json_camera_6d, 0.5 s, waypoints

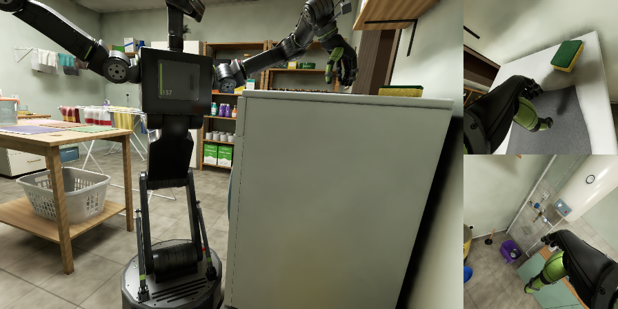R -388 -451 478, -3 100 0, 11 0 -99, 96, tips 15 -12 123, 21 106 124, 4 106 125, -13 107 122, -28 104 102. L 345 -236 717, -6 97 24, -97 0 -25, 59, tips 15 -10 124, 21 -83 125, 4 -84 125, -12 -83 122, -27 -82 111. Camera 1135, 6 -97 -24
{"right": {"position": [-0.388, -0.451, 0.478], "rotation": [0.994, 0.025, 0.108, 0.108, -0.001, -0.994], "gripper": 0.096, "thumb": [0.015, -0.012, 0.123], "index": [0.021, 0.106, 0.124], "middle": [0.004, 0.106, 0.125], "ring": [-0.013, 0.107, 0.122], "little": [-0.028, 0.104, 0.102]}, "left": {"position": [0.345, -0.236, 0.717], "rotation": [0.246, 0.248, -0.937, -0.967, 0.001, -0.254], "gripper": 0.059, "thumb": [0.015, -0.010, 0.124], "index": [0.021, -0.083, 0.125], "middle": [0.004, -0.084, 0.125], "ring": [-0.012, -0.083, 0.122], "little": [-0.027, -0.082, 0.111]}}

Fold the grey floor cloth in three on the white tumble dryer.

{"right": {"position": [-0.386, -0.452, 0.481], "rotation": [0.994, 0.027, 0.109, 0.109, -0.003, -0.994], "gripper": 0.096, "thumb": [0.015, -0.012, 0.123], "index": [0.021, 0.106, 0.124], "middle": [0.004, 0.106, 0.125], "ring": [-0.013, 0.107, 0.122], "little": [-0.028, 0.104, 0.102]}, "left": {"position": [0.387, -0.246, 0.757], "rotation": [-0.147, 0.218, -0.965, -0.987, -0.092, 0.130], "gripper": 0.053, "thumb": [0.015, -0.013, 0.124], "index": [0.021, -0.081, 0.125], "middle": [0.004, -0.081, 0.125], "ring": [-0.012, -0.082, 0.122], "little": [-0.028, -0.084, 0.109]}}
